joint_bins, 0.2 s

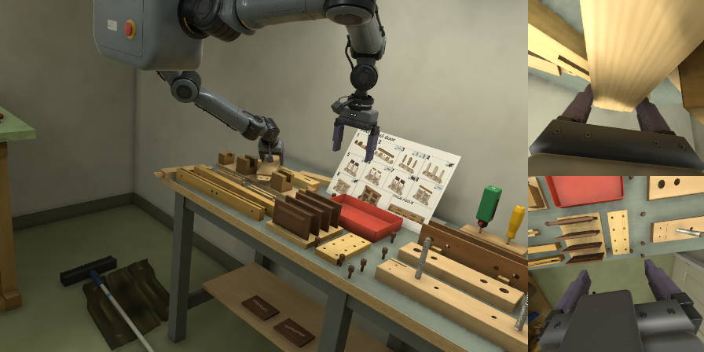R joints -17 104 1 117 -68 2 116, 356 -484 1114, 4 -2 -100, 7 -100 2, 94. L joints 36 -11 -46 34 31 -50 54, 651 74 866, 56 30 -77, -55 83 -8, 70. Torso joints 666. Base. Camera -698 -1136 1452, 69 64 -34, 71 -70 12

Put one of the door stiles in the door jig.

158 126 92 159 142 103 124 146 119 140 133 174 137 103 110 162 128 128 128 128
